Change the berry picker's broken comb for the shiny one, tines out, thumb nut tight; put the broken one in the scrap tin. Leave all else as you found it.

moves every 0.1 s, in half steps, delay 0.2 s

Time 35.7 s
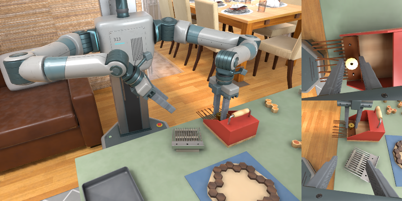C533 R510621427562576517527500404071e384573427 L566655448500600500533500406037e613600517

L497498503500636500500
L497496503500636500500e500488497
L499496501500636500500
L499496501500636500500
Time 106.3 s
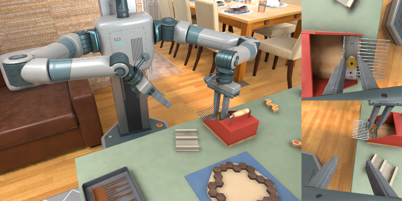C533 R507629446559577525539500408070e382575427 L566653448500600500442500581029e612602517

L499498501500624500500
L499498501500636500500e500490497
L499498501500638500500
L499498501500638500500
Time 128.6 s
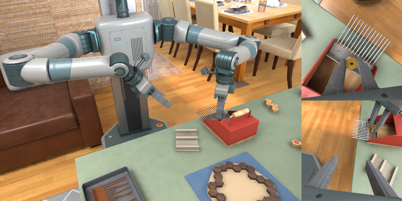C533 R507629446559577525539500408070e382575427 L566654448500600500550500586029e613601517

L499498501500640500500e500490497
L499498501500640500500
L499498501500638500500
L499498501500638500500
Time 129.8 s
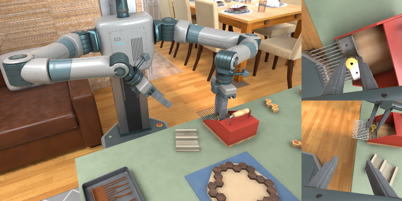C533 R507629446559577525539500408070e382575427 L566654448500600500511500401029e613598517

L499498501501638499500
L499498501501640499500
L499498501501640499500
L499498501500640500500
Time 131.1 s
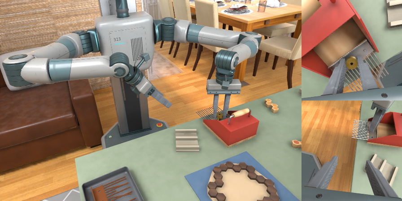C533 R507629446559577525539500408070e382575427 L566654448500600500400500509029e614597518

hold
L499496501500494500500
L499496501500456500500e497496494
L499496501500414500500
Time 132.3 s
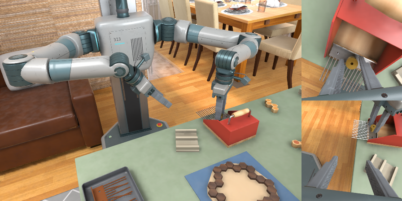C533 R507629446559577525539500408070e382575427 L566654448500600500464500407037e613597518

L497498503500368500500
L497498503500368500500
L497498503500368500500
L499498501500368500500e496498493
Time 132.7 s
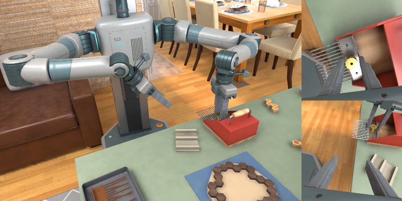C533 R507629446559577525539500408070e382575427 L566654448500600500541500409037e613599517

L499498501500368500500
L499498501500368500500
L499498501500368500500
L499498501501368499500
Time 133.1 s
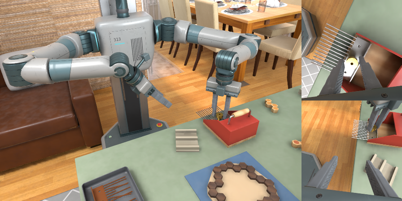C533 R507629446559577525539500408070e382575427 L566654448500600500590500456037e613599517

L497498500501366499500
L497498500499366499500
L497498500499368499500
L499498501500368500500
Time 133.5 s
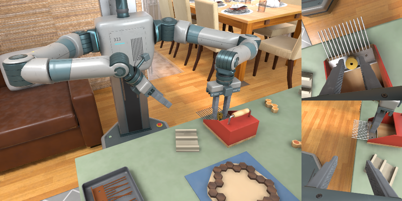C533 R507629446559577525539500408070e382575427 L566654448500600501594500533037e613600517

L499496501500368500500
L499496501500368500500e499504499
L497498503500368500500
L499498501500376500500
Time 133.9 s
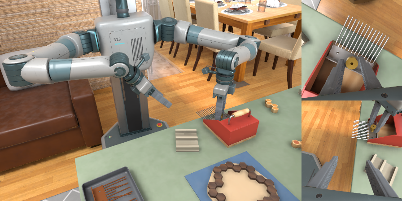C533 R507629446559577525539500408070e382575427 L566654447499600500542500591037e613601517

L499498501501412499500
L499498501501454499500
hold
hold
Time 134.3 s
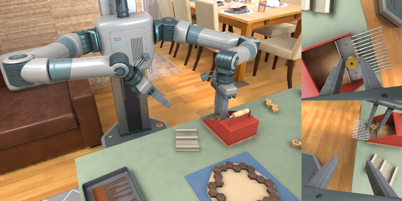C533 R507629446559577525539500408070e382575427 L566654448500600500472500596037e613602517

hold
L499498501500500500463
hold
hold
hold
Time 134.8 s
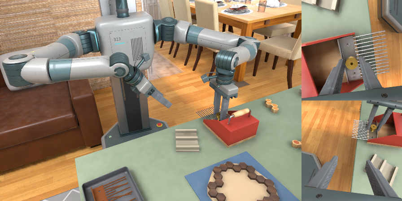C533 R507629446559577525539500408070e382575427 L566654448500600500465500594037e612602517

L499498501500508500500
L499498501500544500500
L499498501500586500500
L499498501500616500500
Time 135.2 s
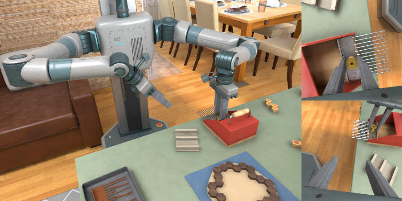C533 R507629446559577525539500408070e382575427 L566654448500600500468500595029e612602517

L499498501500628500500e501490499
L499498501500632500500
L499498501500632500500
L499498501500632500500
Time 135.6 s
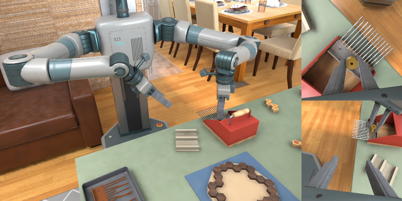C533 R507629446559577525539500408070e382575427 L566654448500600500534500594029e613601517

L499498501501632501500
L499498501501632501500
L499498501501632501500
L499498501500632500500
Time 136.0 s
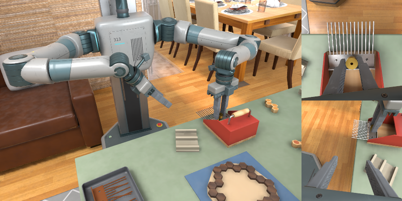C533 R507629446559577525539500408070e382575427 L566654448500600500591500542029e613600517

L499498501500632500500e499490496
L499498501500632500500
L499498501500632500500
L499498501501632501500
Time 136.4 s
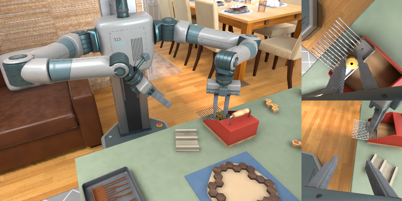C533 R507629446559577525539500408070e382575427 L566654448501600500594500465029e613599517

L499498501501632501500
L499498501501632501500
L499498501501632501500
L499498501501632501500
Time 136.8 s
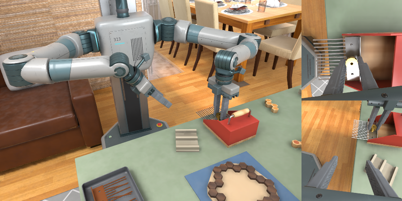C533 R507629446559577525539500408070e382575427 L566654448501600500532500405029e613598517

L499498501500628500500e499490496
L499502501500604500500
L499504501500578500500
L499508501501558499500
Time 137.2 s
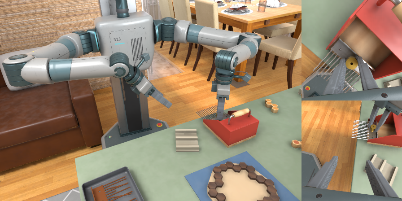C533 R507629446559577525539500408070e382575427 L566654448500600500466500406029e613598518

L499510501501550499500
L499512501500548500500
L499512501500548500500
L499512501500548500500
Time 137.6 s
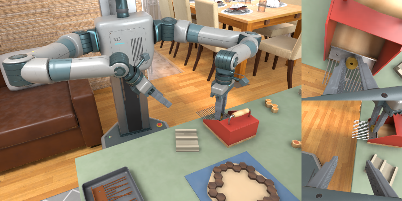C533 R507629446559577525539500408070e382575427 L566655447500600500434500425029e613597518

L499512501500548500500
L499512501500550500500
L499512501500550500500
L499510501501550499500
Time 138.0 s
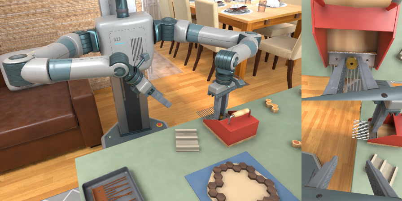C533 R507629446559577525539500408070e382575427 L566655447500600499416500446029e613597518

L497508503501546499500
L497508503500532500500
hold
L499506501500508500500
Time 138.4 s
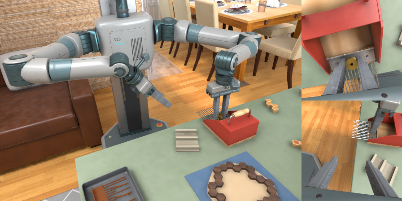C533 R507629446559577525539500408070e382575427 L566655447500600500404500472029e613597517

hold
hold
hold
L497500503
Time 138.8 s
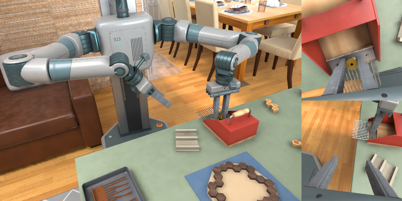C533 R507629446559577525539500408070e382575427 L566655447500600500403500476028e613597518

L497496503500500500517
L497494503
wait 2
L499496501
L500490500
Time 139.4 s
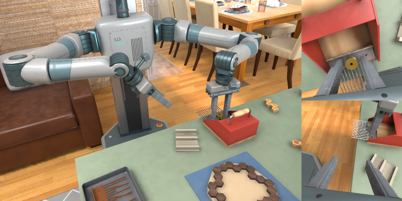C533 R507629446559577525539500408070e382575427 L566655447500600500403500476045e614597518

L500482500
L501464501497498500500
L505448506494496500500
L514434512486492502500
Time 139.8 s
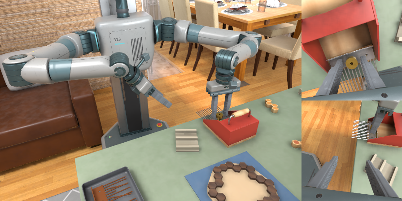C533 R507629446559577525539500408070e382575427 L566654447500600500403500476045e614596518

L525426518476486503500
L542430527467480506500
L558438536459474509505
L571452543456472511500
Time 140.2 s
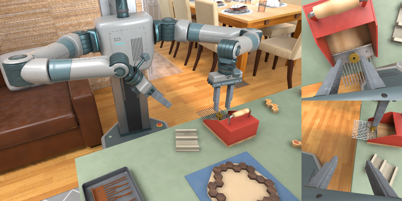C533 R507629446559577526539500408070e382575427 L569642449499599490404496471045e618591527

L578462551453472514509
L580470553453472514500
L582472555454472516505
L575472550457476516500
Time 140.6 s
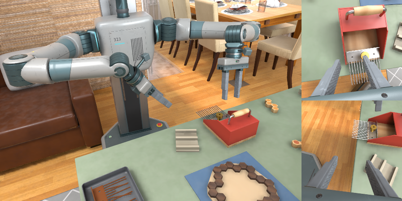C533 R507629446559577525539500408070e382575427 L580635455496594467410482460056e624591549

L567474545463480516509
L548480534471486513500
L533486524481490509500
L518490513489494505500
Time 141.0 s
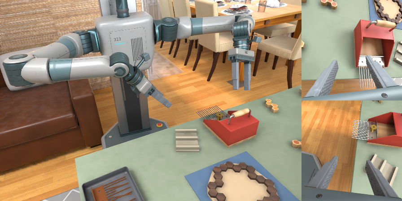C533 R507629446559577525539500408070e382575427 L595630465494581441421461454070e623585587

hold
hold
hold
hold
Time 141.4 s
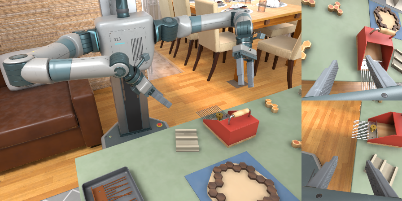C533 R507629446559577525539500408070e382575427 L599629467494576436424455454070e621584593

hold
hold
L494500500
hold
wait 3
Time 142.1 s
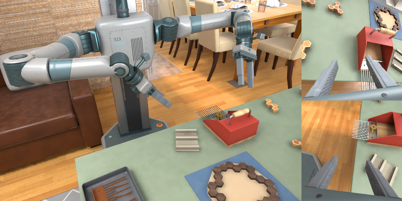C533 R507629446559577525539500408070e382575427 L598629467494576436424455454070e621584593

hold
hold
hold
hold
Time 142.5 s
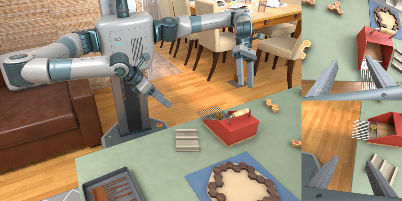C533 R507629446559577525539500408070e382575427 L598629467494576436424455454070e621584593

hold
hold
hold
hold
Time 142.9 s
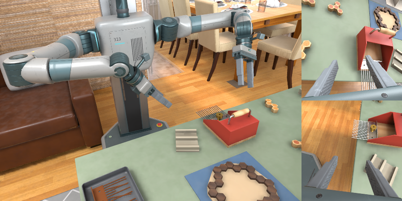C533 R507629446559577525539500408070e382575427 L598629467494576436424455454070e621584593

done
